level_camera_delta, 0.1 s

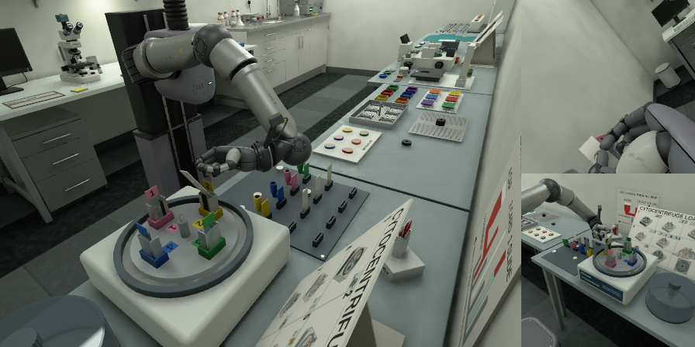R -126 280 477, -60 -1 -80, -80 7 60, 0, tips 15 29 91, 16 43 92, 5 37 62, -9 34 56. Base. Camera 489, -3 52 85, 100 5 0

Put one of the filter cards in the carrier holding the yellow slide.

R500493500t500505500i500500500m500500500r500500500
